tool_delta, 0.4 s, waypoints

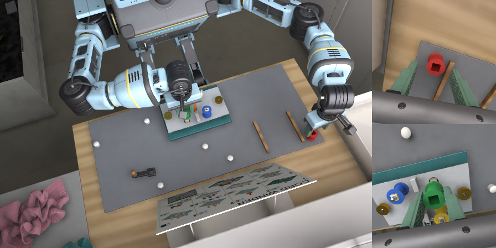R -78 954 537, 1 100 0, -96 1 -29, 33. L 362 994 471, 0 100 0, -93 0 -38, 56. Base. Camera 1062, -7 89 46, 100 8 0

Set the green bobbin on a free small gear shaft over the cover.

R500499512500500500467 L500500500
